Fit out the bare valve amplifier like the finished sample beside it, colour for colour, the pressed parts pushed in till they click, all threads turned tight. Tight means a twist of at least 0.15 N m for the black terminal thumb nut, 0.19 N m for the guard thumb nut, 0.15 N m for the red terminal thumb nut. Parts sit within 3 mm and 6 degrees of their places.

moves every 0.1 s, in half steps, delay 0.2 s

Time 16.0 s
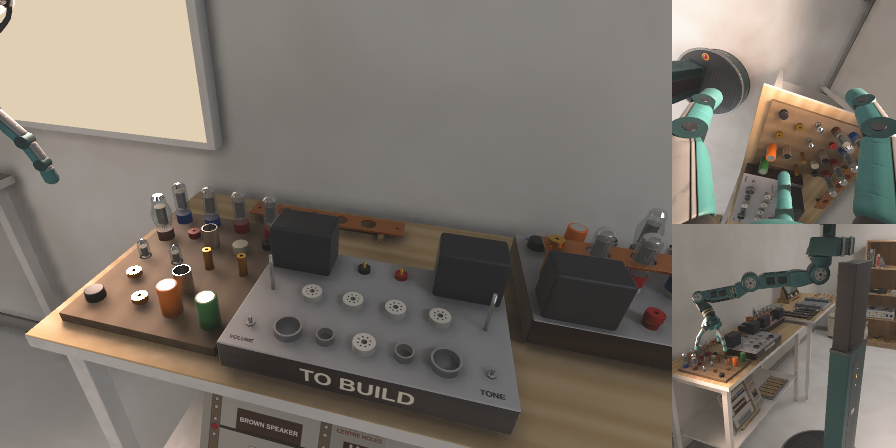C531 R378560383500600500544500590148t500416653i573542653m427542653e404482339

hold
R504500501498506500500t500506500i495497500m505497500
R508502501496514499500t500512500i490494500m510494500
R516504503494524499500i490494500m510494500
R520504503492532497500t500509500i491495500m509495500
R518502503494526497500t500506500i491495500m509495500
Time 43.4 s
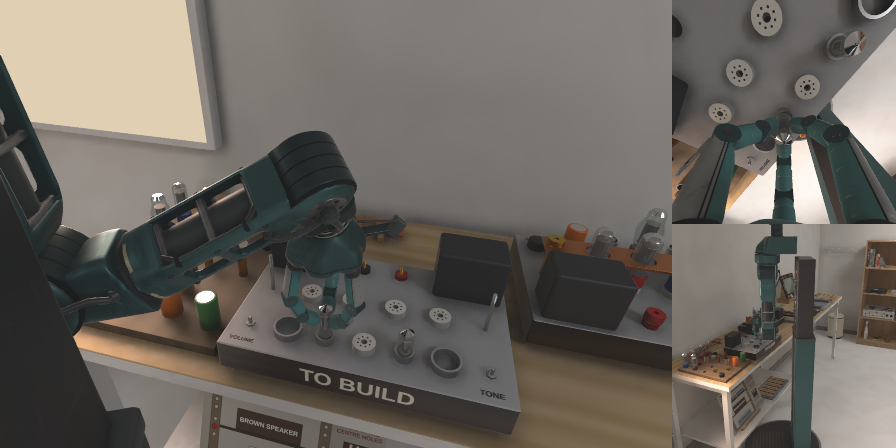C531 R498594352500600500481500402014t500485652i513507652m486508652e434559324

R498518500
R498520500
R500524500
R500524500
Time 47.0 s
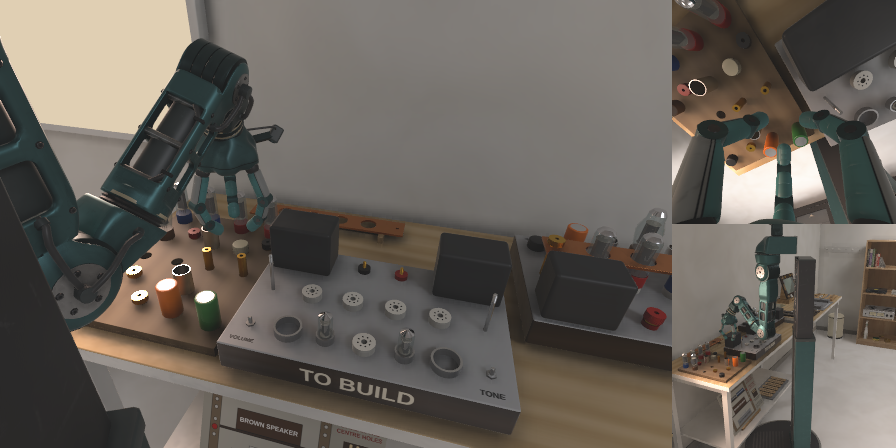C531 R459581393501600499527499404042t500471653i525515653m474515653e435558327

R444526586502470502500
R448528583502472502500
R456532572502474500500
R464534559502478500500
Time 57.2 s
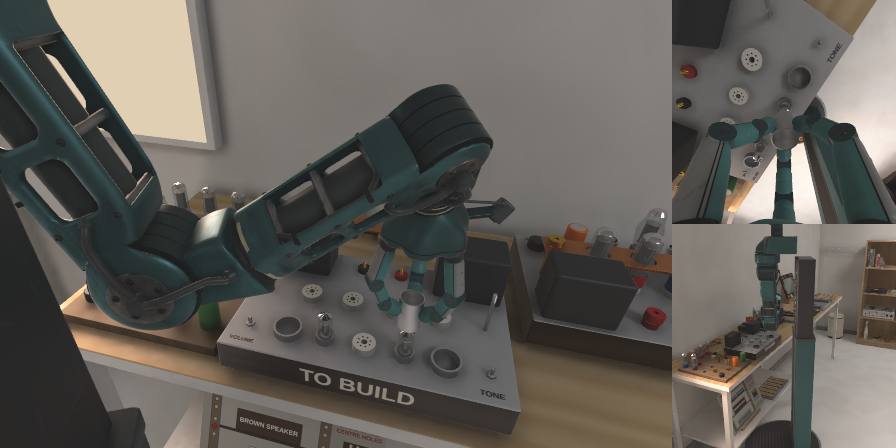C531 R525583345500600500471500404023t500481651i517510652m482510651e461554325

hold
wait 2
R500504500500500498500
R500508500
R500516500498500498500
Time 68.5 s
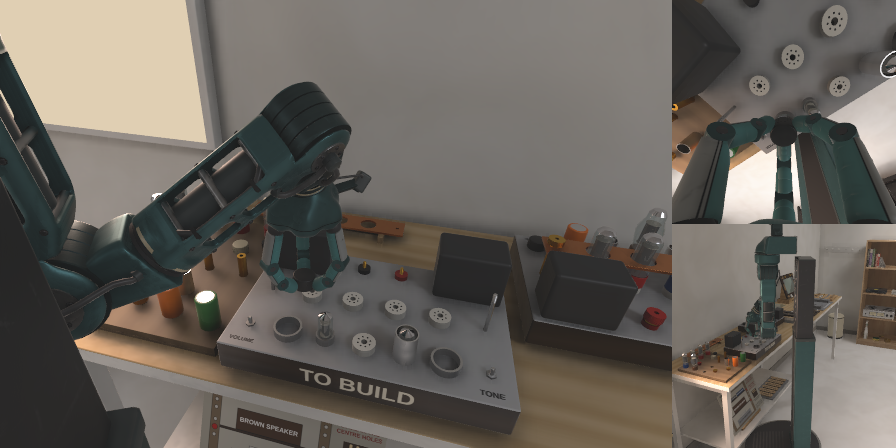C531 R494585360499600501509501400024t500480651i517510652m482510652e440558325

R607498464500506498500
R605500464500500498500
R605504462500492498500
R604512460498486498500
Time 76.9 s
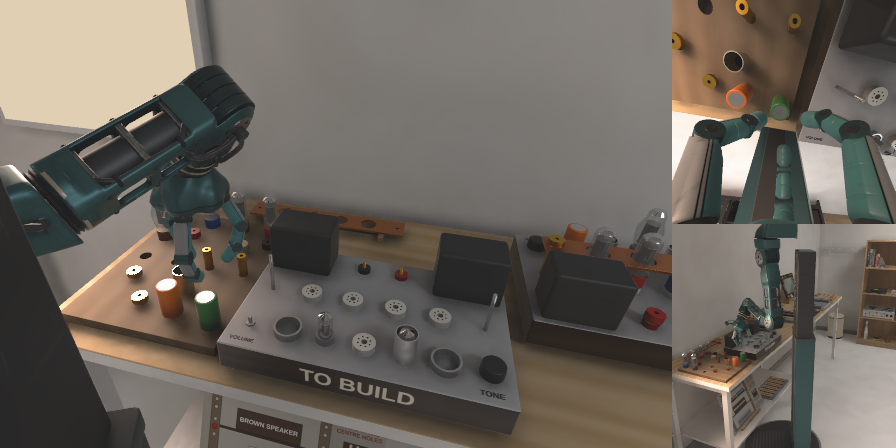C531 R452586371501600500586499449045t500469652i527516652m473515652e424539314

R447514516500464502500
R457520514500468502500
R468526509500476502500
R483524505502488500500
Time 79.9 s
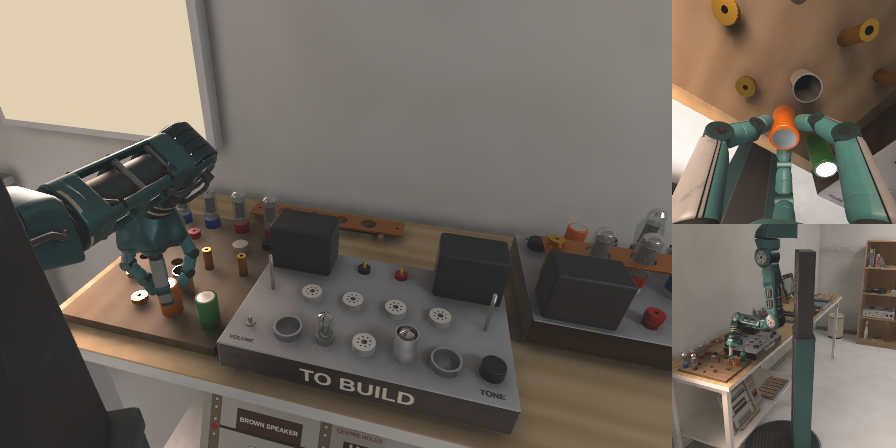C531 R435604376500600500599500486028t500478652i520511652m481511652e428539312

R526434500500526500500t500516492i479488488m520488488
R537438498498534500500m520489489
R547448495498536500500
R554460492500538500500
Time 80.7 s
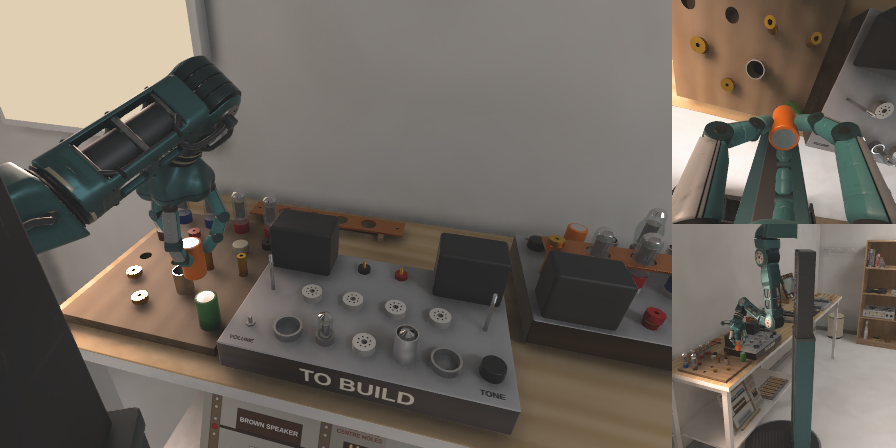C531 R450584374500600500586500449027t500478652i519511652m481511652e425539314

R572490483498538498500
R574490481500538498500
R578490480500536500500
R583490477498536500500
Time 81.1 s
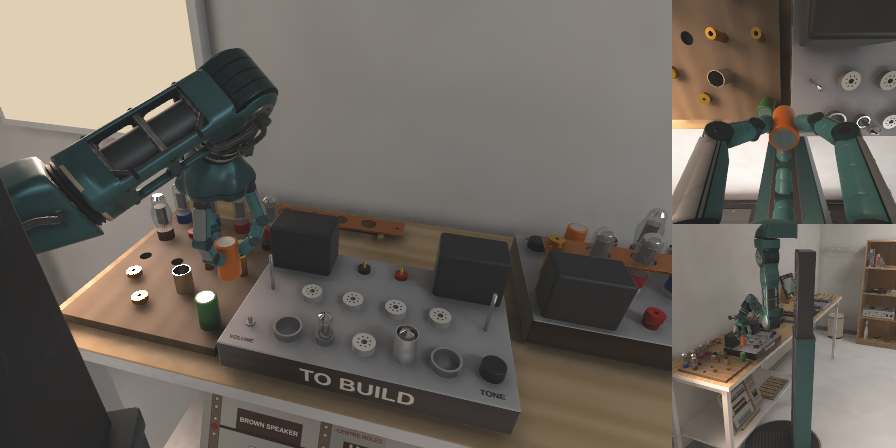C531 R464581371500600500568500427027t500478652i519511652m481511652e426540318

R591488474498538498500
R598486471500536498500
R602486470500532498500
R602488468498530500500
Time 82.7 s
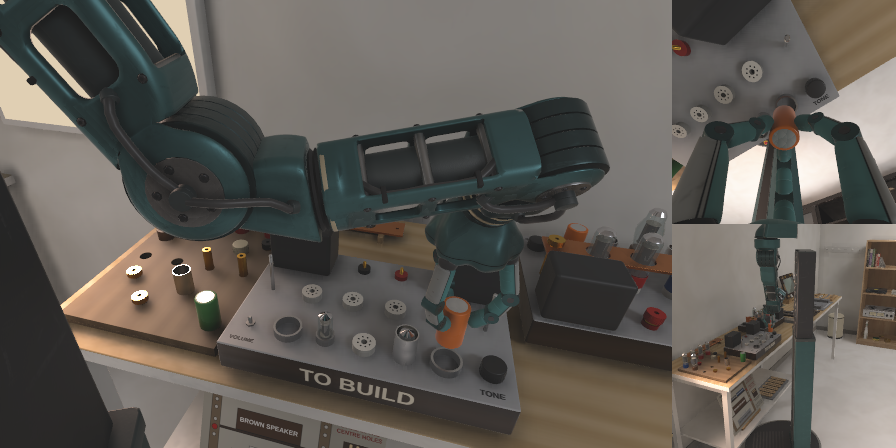C531 R538584342500600500518500402027t500478652i519511652m481511652e475529324

R500510500i480487489m519488489
Ri480487489m519488489
Ri480487489m519488489
Ri480487489m519488489
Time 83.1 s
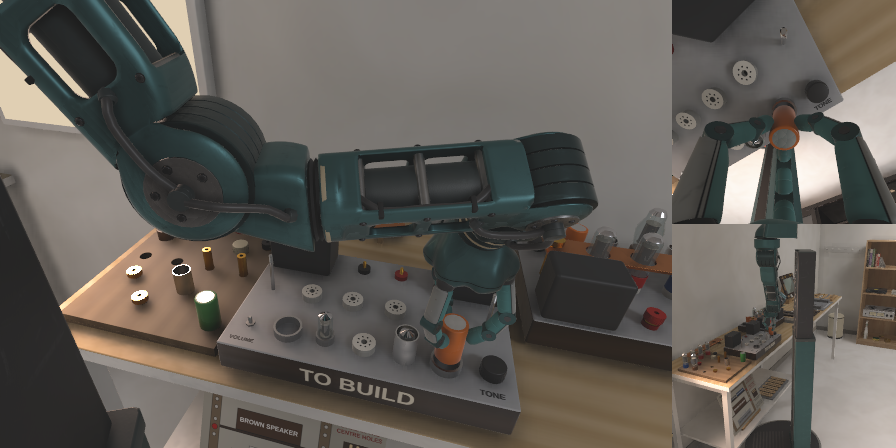C531 R538589342500600500518500402027t500478652i519511652m481511652e475529324

Ri480487489m519488489
Ri481487489m519488489
Ri481487489m519488489
Ri481487489m519488489
Rt500518492i478485487m521486487
R500504502t500520490i476484485m523485485
R500510502i476484485m524485485
R500512500i476484485m524485485
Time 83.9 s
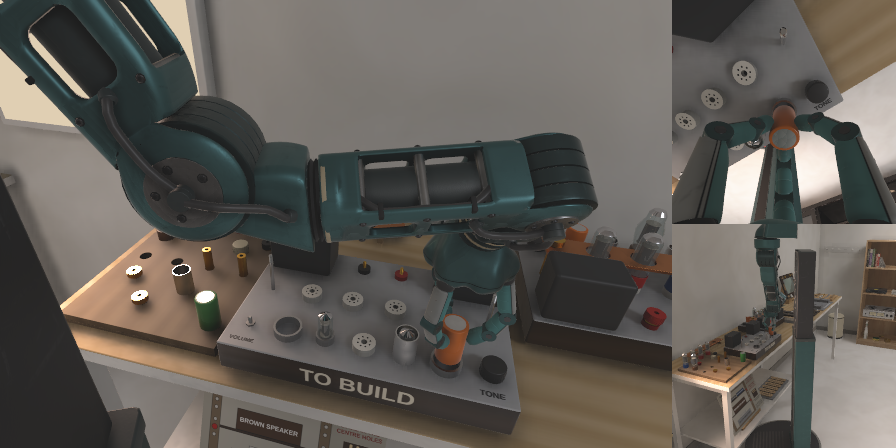C531 R538589341500600500518500402027t500478652i519511652m481511652e475529324

R500512500i476484485m524485485
R502512500i476484485m524485485
R500512500i476484485m524485485
R500512500i476484485m524485485
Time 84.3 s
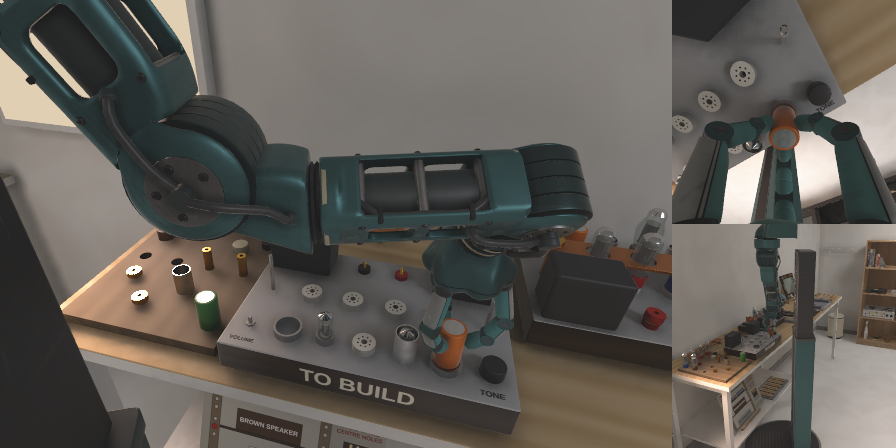C531 R538592342500600500518500402027t500478652i519511652m481511652e475529324

R500512500i476484485m524485485
R500512500i476484485m524485485
R498516500i476484485m524485485
R500522500i476484485m524485485
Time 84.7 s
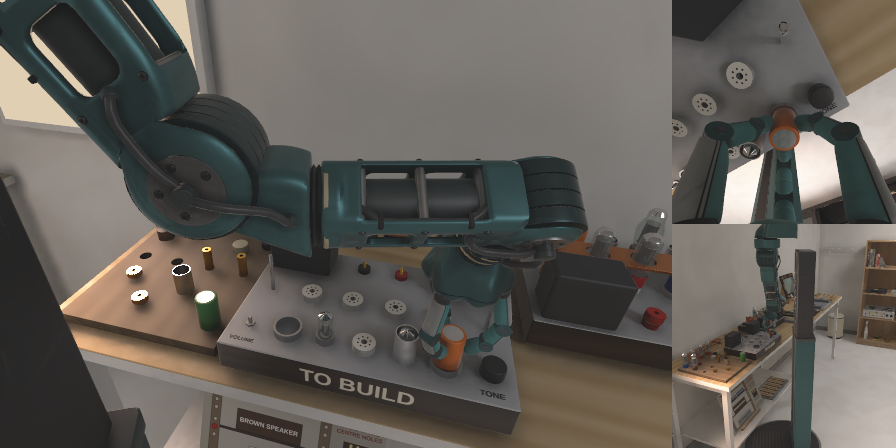C531 R538594342500600500518500402027t500478652i519511652m481511652e475529324

R500526500i476484485m523485485
R498526500
hold
hold
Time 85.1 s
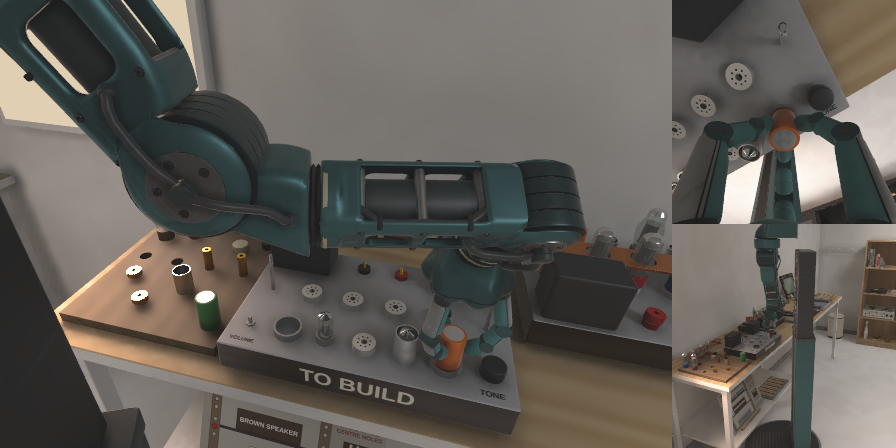C531 R538595342501600500518500402027t500478651i519511651m481511651e476528324

R498518502t500510496i487492494m513493494
R498512502t500500501i499500500m501500500
R498506502t500499500i501500500m499500500
R498502502t500499500i501501500m499500500
Rt500498499i501501500m499501500
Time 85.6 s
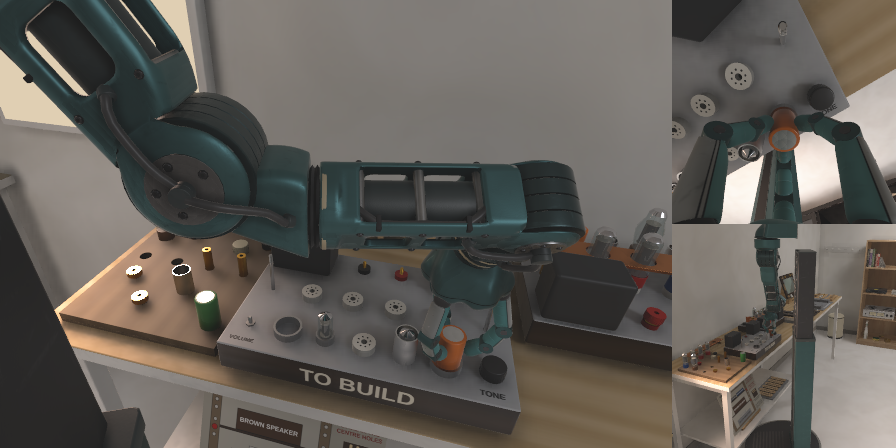C531 R538595342501600500518500402028t500477651i519511651m480511651e475529324

Rt500498500i502501500m499501500
R498498500t500497500i502501500m498501500
Rt500498500
Rt500499500m499500500
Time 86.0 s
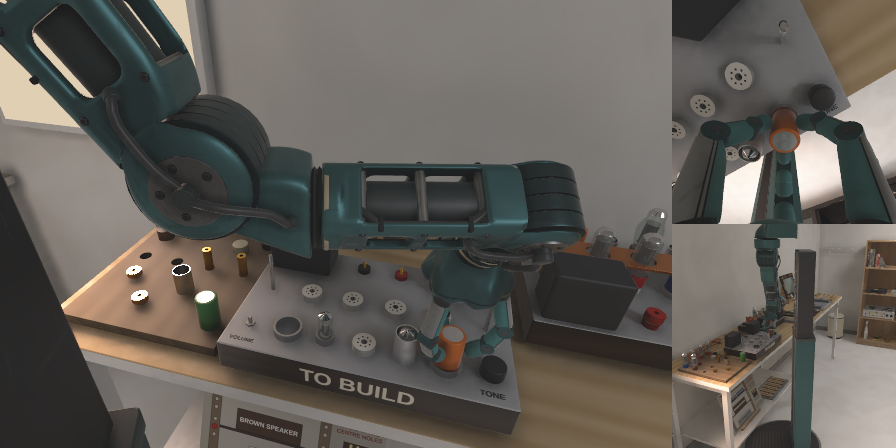C531 R538595342500600500518500402033t500475651i522513652m478513651e475529324

R500492500i501501500m499500500
R500478500t500498500i502501500m498501500
R500460500t500498501m498501501
R496446501t500498501i502501501m498501501
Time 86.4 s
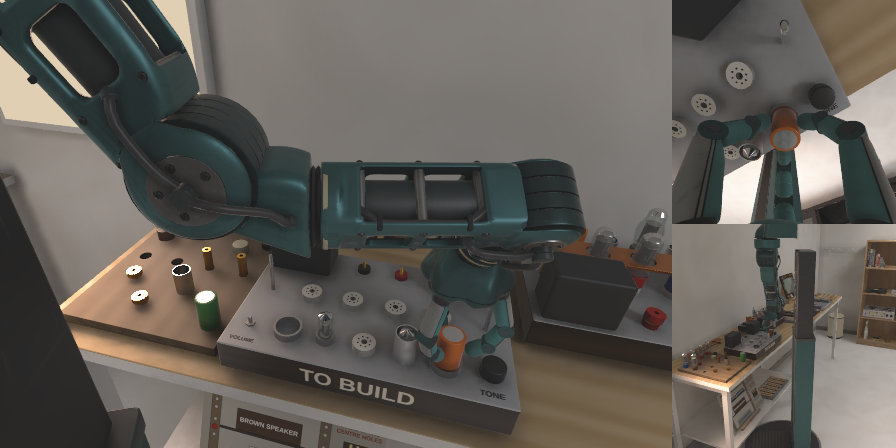C531 R538594342500600500518500402036t500473651i523513652m477513651e475529324

R481446507
R461456516500498502500t500499500
R435472526500494502500
R415486535500492500500
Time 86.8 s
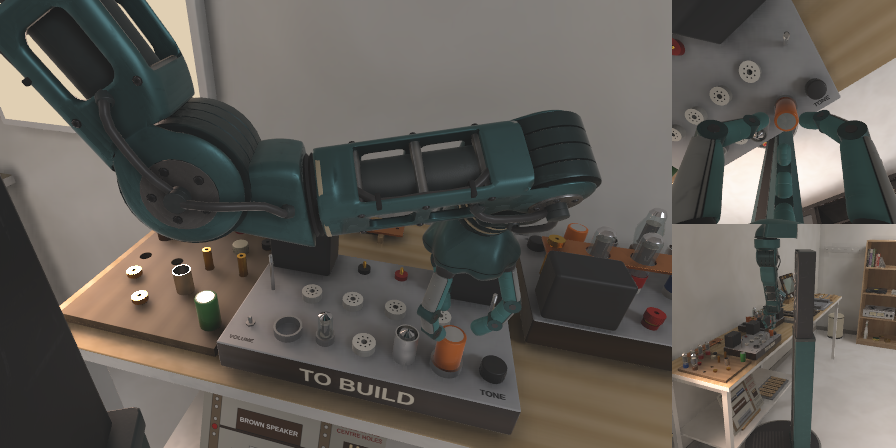C531 R536584342501600500518500402041t500471652i525515652m475514652e473530324

R405498540500490500500m499500500
R400502541500488502500
R399506539500486502500
R401508539500484500500
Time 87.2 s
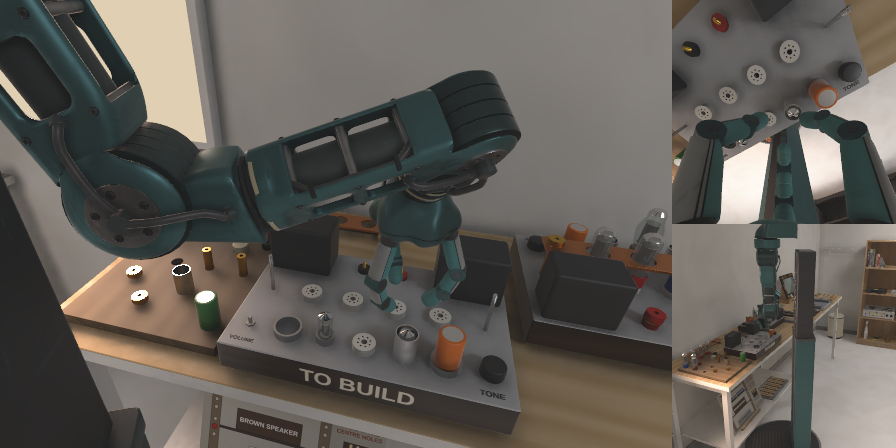C531 R520580350501600500523500403042t500470652i526515653m475514652e459536326

R403508539502480500500
R401508539502476502500
R401506537500472502500
R401506535500468502500
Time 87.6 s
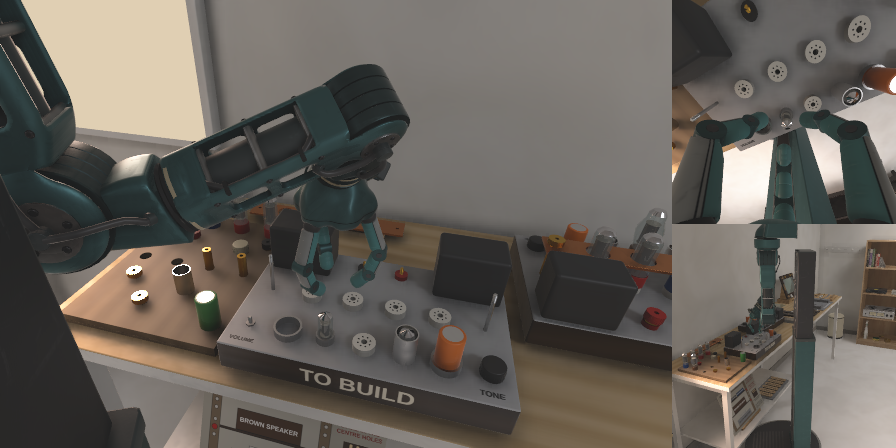C531 R498581358501600500535499406042t500470652i526515653m474515652e442540326

R408506534502466500500
R416504531502464500500
R424504531500462502500
R431506530500464502500
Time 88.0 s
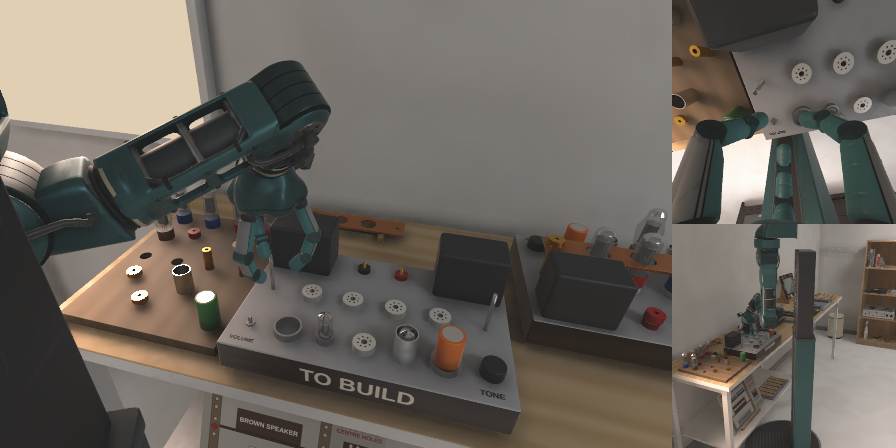C531 R477583366501600500555499417043t500470652i526515653m474515652e430540322

R436508530502464502500
R440510531502464502500
R444512532500464502500
R446514534500464502500
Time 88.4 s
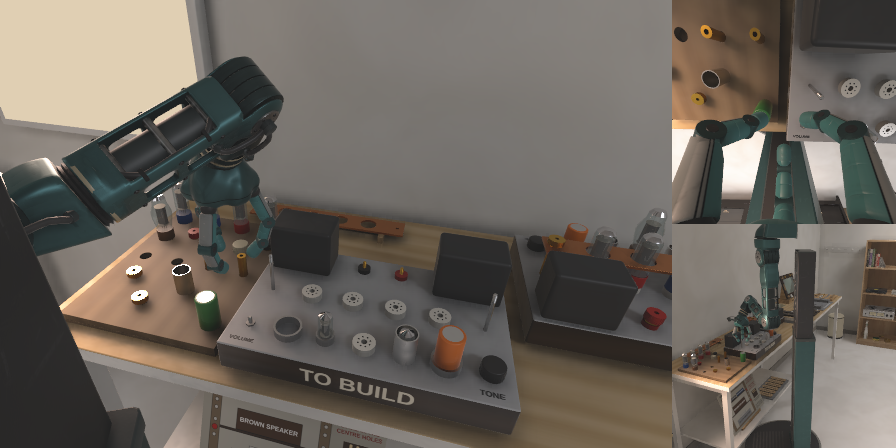C531 R462584373501600500576499435043t500470652i526515653m474515652e427540318

R448514534502462500500
R450514533502462500500
R453516531500464502500
R455518529500464502500
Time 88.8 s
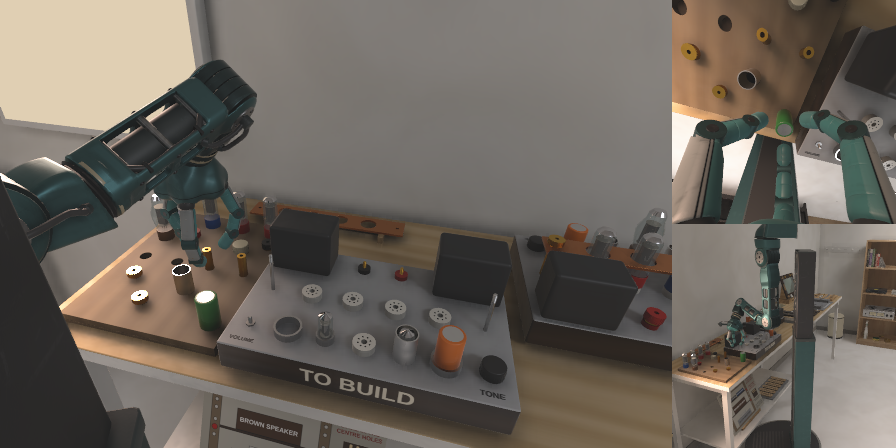C531 R450587380501600500591499459043t500470652i526515653m474515652e430540319

R461520526502464502500
R466522523502464502500
R473524520500466502500
R481526515500470500500
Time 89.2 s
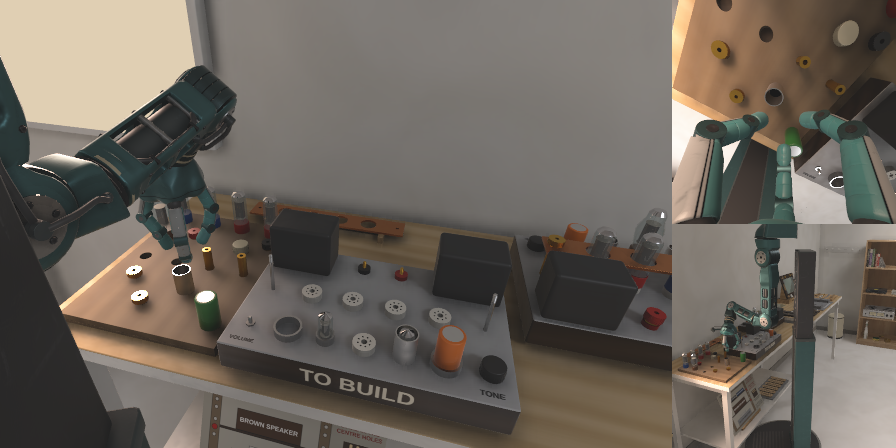C531 R441591387500600500599500485043t500470652i526515653m474515652e433540324

R491522509500482500500
R496516501500492500500
R500508500
hold
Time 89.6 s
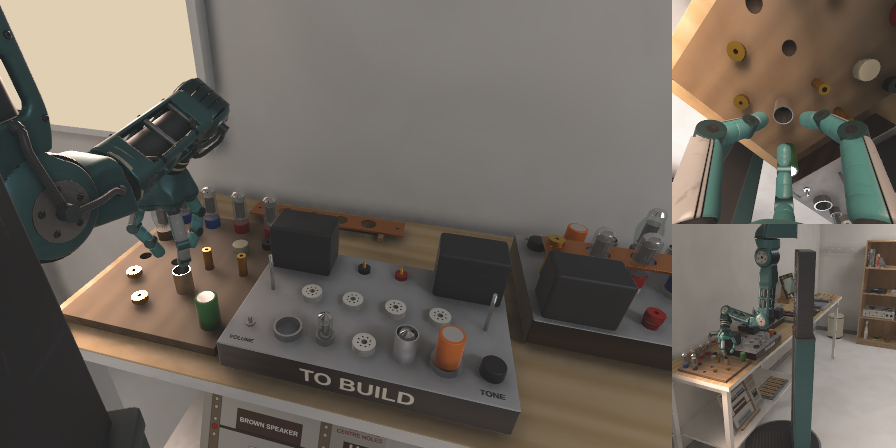C531 R436596390500600500600500506043t500470652i526515653m474515652e434540328

R500500500
hold
R500502500
R498512500
R498524498
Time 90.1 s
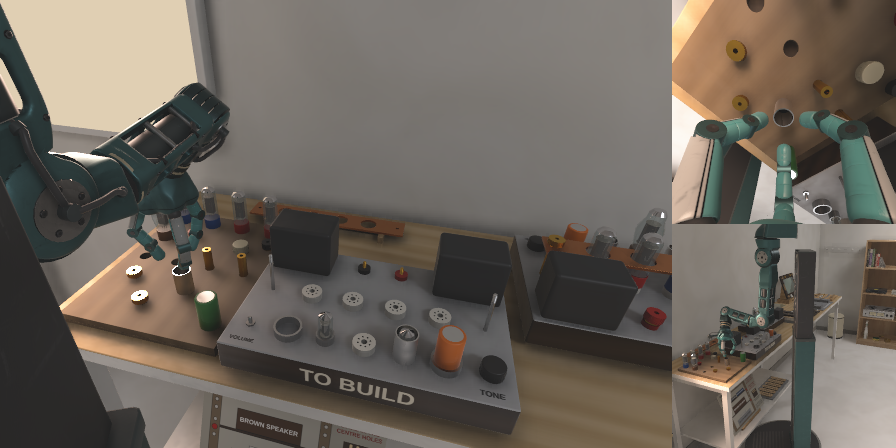C531 R436597390500600500600500507043t500470652i526515653m474515652e434540328

R498538498
R500548500t500502500i497498499m502499500
R500540500t500504500i495497499m504498500
R500524500t500504500i495497500
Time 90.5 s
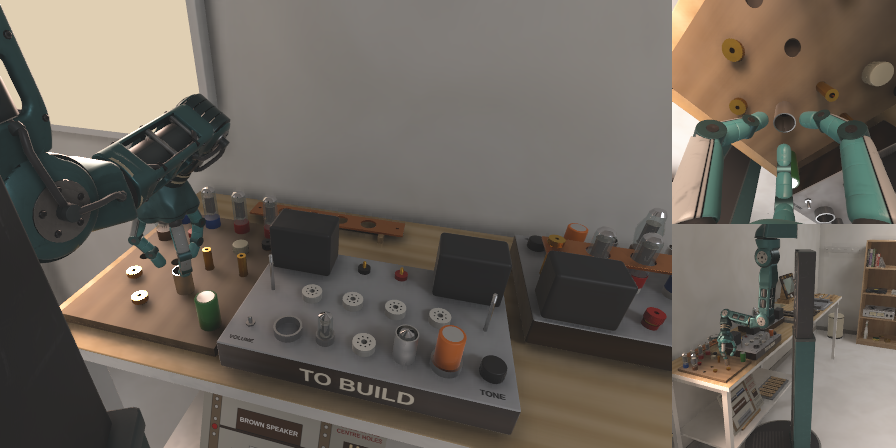C531 R436602390500600500600500507043t500470652i526515653m474515652e434540328

R500510500t500504500m504498500
Rt500504500i497498500m504498500
Rt500504500i496498500m504498500
Rt500504500i496497500m504498500
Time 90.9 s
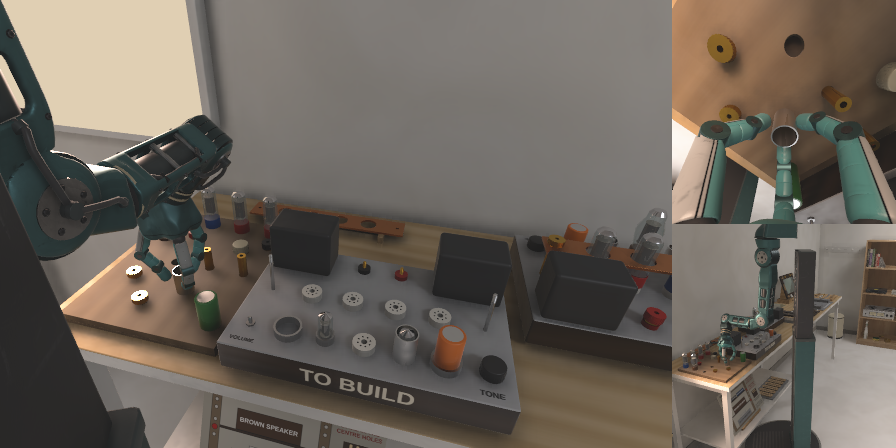C531 R436608390500600500600500507033t500474652i521512652m478513652e434540329

Rt500504500i496498500m504498500
Rt500502499i496498498m504498498
Rt500508496i489494494m511494494
Rt500513493i482490489m517490490
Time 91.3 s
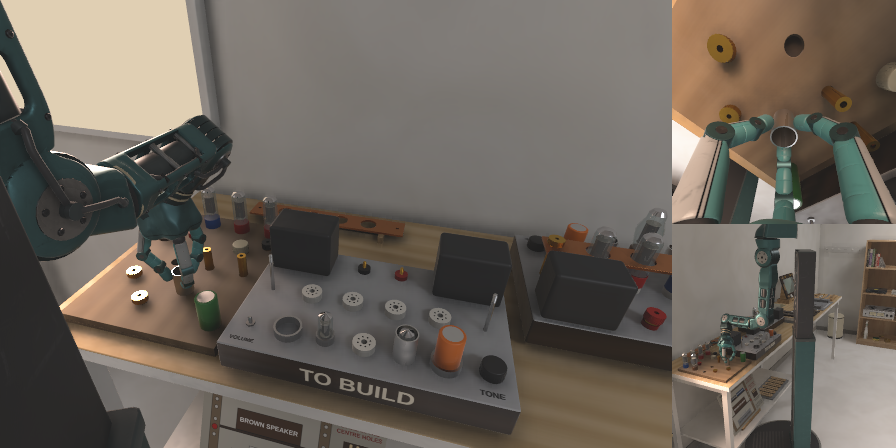C531 R436608390500600500600500507027t500478653i519511653m481511653e434540329

Rt500515493i481489489m518490490
R500490500
R502478500i482490490
R511462494500510500500
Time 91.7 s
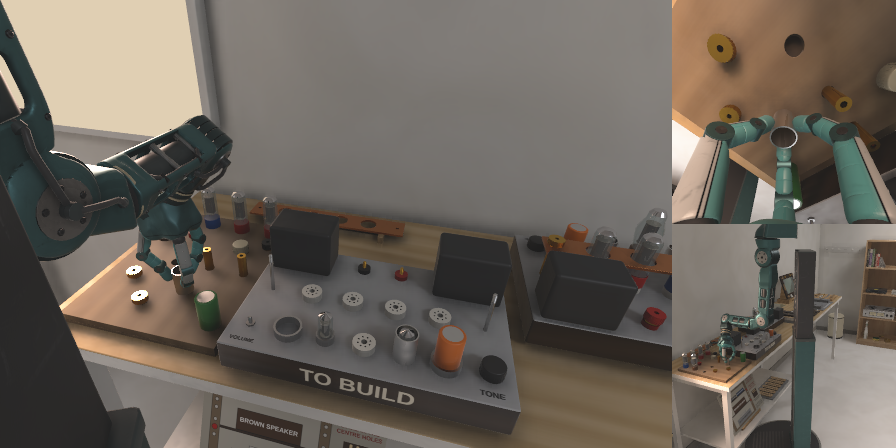C531 R436608390500600500600500507024t500479652i517510652m482510651e434540329

R522452487500520500500
R533452481500528500500
R540456476500532500500
R545462475500536500500
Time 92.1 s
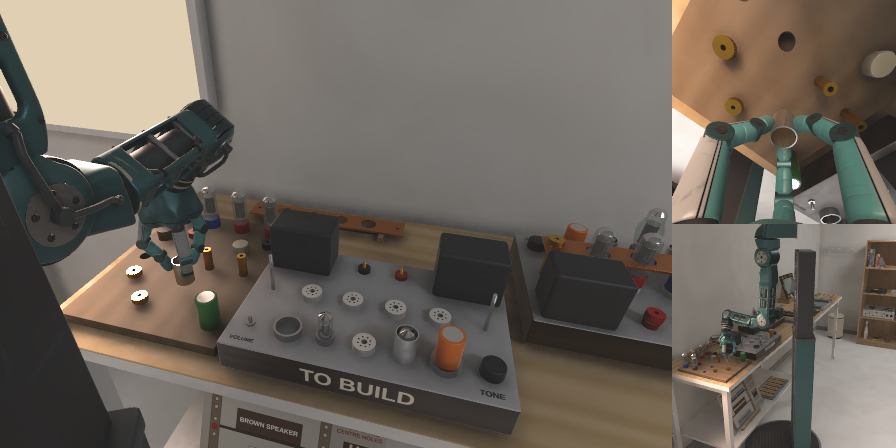C531 R438601389500600500600500500024t500479652i517510652m482510651e434540326

R546468475500538500500
R546474475500538500500
R545476473498538500500
R547478471498538498500
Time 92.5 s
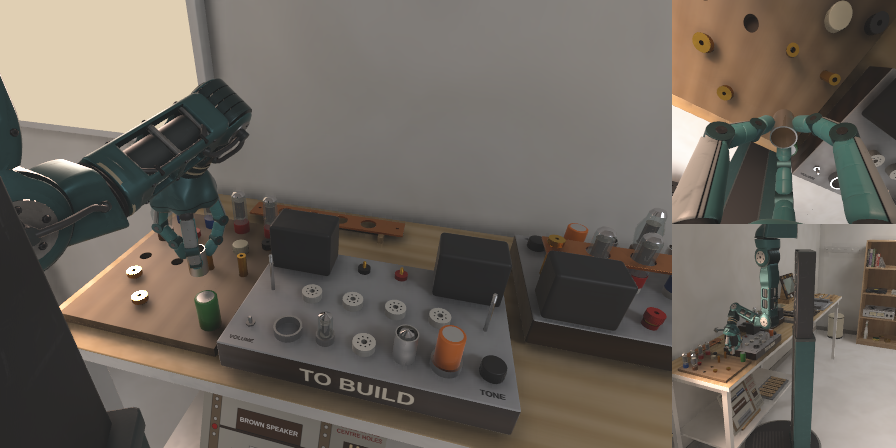C531 R448592383500600501597501474024t500479652i517510652m482510651e431540322

R547478471500536498500
R547480469500536500500
R547482469498538500500
R549484471498538498500
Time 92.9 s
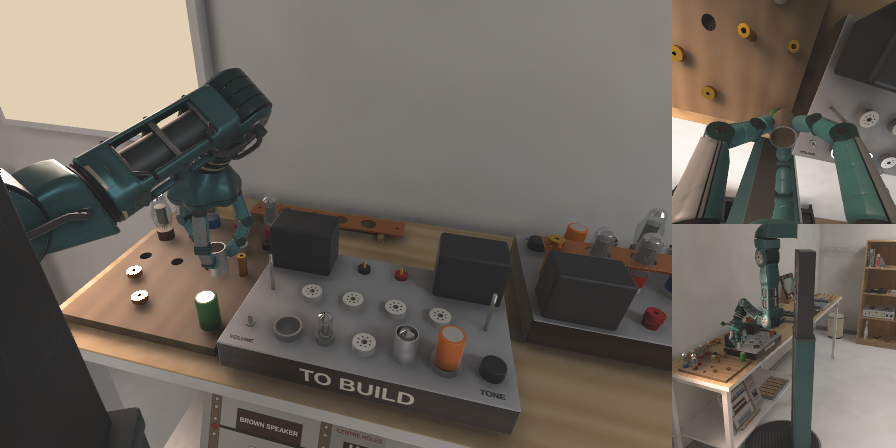C531 R457587377500600501585500448024t500479652i517510652m482510651e429540319

R551484472500536498500
R554484468500536500500
R554484468498538500500
R556484466498538498500
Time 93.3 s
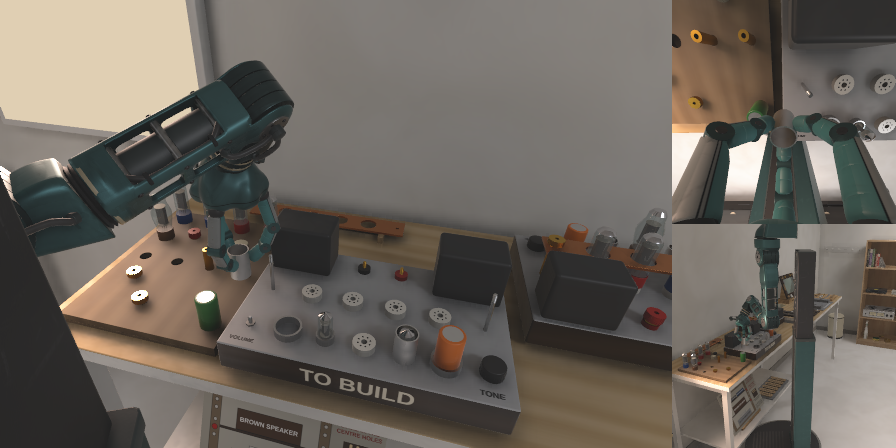C531 R468583370500600501568500426024t500479652i517510652m482510651e427540320

R560484465500536498500
R563484463500536500500
R565486462498538500500
R563492461498536500500
